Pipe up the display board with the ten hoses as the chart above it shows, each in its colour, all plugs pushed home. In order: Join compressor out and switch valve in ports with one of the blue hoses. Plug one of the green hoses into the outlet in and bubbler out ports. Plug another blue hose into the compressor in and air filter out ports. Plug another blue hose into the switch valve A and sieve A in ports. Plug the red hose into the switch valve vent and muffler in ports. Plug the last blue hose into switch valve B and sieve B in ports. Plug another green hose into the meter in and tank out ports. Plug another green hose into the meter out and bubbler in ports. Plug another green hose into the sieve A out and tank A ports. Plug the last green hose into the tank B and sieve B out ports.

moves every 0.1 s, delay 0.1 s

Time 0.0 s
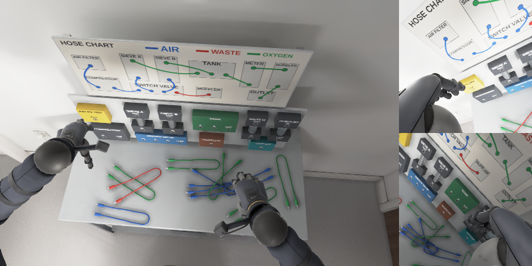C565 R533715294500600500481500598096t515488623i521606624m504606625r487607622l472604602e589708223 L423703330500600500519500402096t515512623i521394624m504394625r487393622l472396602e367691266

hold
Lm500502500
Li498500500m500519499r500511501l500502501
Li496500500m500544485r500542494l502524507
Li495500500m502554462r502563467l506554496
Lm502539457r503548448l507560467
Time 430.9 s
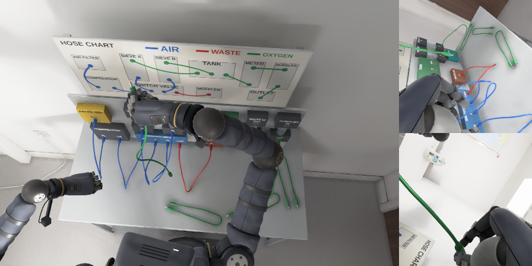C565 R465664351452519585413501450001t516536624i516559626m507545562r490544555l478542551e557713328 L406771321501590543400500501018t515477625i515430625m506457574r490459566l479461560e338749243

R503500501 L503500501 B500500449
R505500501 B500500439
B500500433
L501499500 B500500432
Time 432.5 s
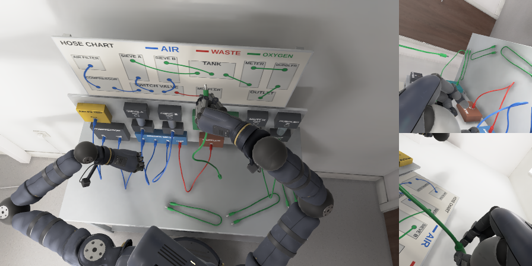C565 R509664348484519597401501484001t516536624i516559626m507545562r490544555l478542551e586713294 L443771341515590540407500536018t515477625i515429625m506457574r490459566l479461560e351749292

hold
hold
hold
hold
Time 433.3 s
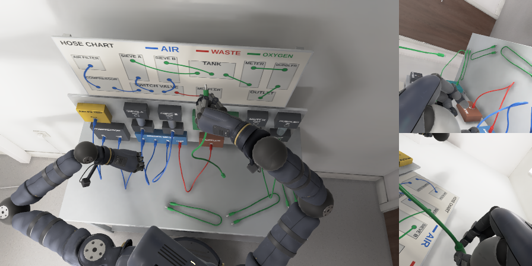C565 R509664348484519597401501484001t516536624i516559626m507545562r490544555l478542551e586713294 L443771341515590540407500536018t515477625i515429625m506457574r490459566l479461560e351749292

hold
hold
hold
hold
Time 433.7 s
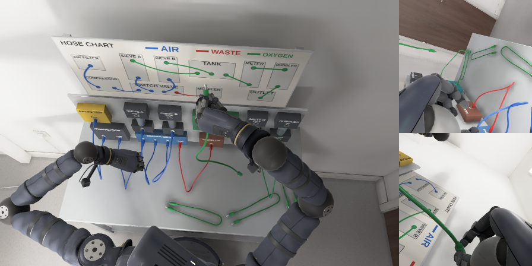C565 R509664348484519597401501484001t516536624i516559626m507545562r490544555l478542551e586713294 L443771341516590540407500536018t515477625i515429625m506457574r490459566l479461560e351749292

hold
hold
hold
hold
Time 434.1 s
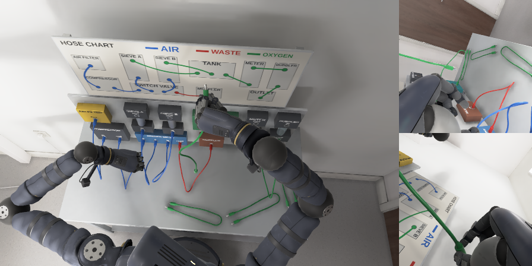C565 R509664348484519597401501484001t516536624i516559626m507545562r490544555l478542551e586713294 L443771341516590540407500536018t515477625i515429625m506457574r490459566l479461560e351749292

hold
hold
hold
hold
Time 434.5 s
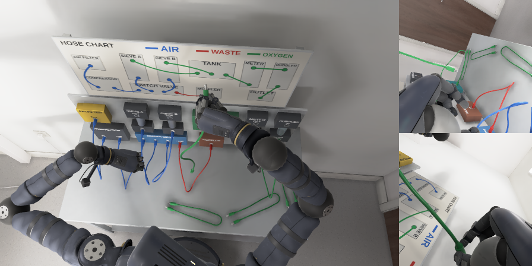C565 R509664348484519597401501484001t516536624i516559626m507545562r490544555l478542551e586713294 L443771341516590540407500536018t515477625i515429625m506457574r490459566l479461560e351749292

hold
hold
hold
hold
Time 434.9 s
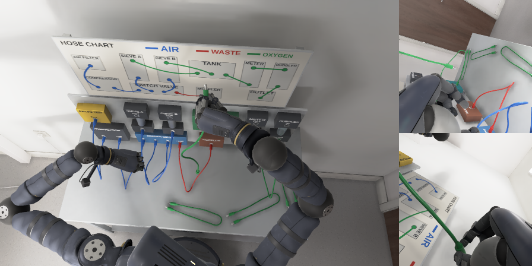C565 R509664348484519597401501484001t516536624i516559626m507545562r490544555l478542551e586713294 L443771341516590540407500536018t515477625i515429625m506457574r490459566l479461560e351749292

hold
hold
hold
hold
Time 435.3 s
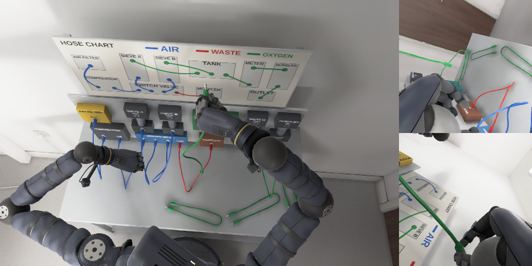C565 R509664348484519597401501484001t516536624i516559626m507545562r490544555l478542551e586713294 L443771341516590540407500536018t515477625i515429625m506457574r490459566l479461560e351749292

hold
hold
hold
hold
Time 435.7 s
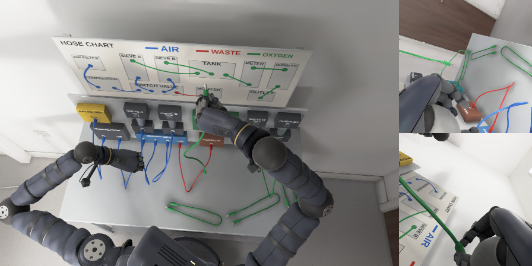C565 R509664348484519597401501484001t516536624i516559626m507545562r490544555l478542551e586713294 L443771341516590540407500536018t515477625i515429625m506457574r490459566l479461560e351749292

hold
hold
hold
hold
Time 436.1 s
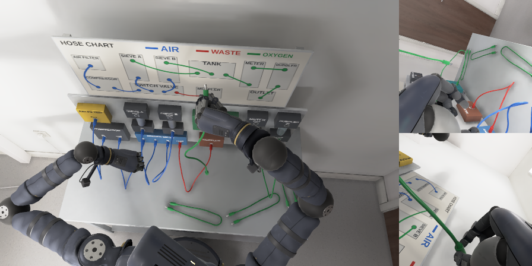C565 R509664348484519597401501484001t516536624i516559626m507545562r490544555l478542551e586713294 L443771341516590540407500536018t515477625i515429625m506457574r490459566l479461560e351749292

hold
hold
hold
hold
